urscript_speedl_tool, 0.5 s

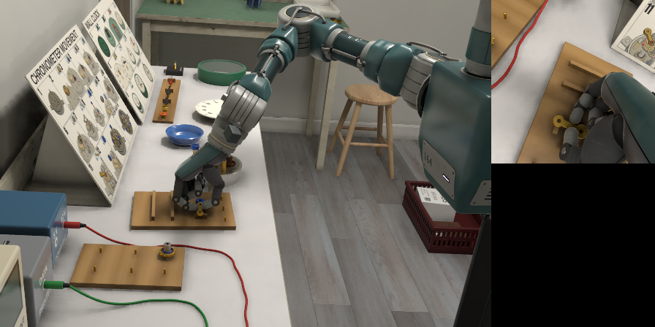R -46 608 1052, 16 97 -18, -99 17 0, 0, tips 18 34 106, 19 55 108, 6 44 65, -10 42 58, -22 41 52. Camera 623, 3 43 90, 100 -8 0

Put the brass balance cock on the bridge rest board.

speedl(in_tool([0.000, 0.000, 0.000, 0.00, 0.00, 0.00]), a=5)
rq_move(220)
set_thumb([0.000, -0.014, -0.001])
set_index([-0.002, 0.022, 0.000])
set_middle([0.000, -0.002, 0.016])
set_ring([0.000, -0.001, 0.010])
set_little([-0.001, -0.001, 0.006])
